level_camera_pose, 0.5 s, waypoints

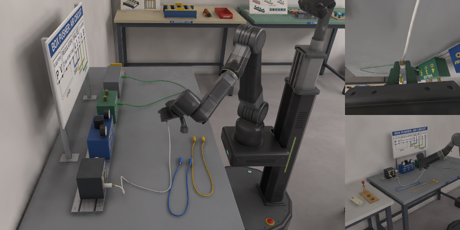R -12 684 1064, -35 71 61, -87 0 -50, 13. Base. Camera 791, 1 53 85, 100 -3 0
R497671516465571561413500450013 B500500500

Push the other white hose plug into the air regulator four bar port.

R484673508437571531455500410000
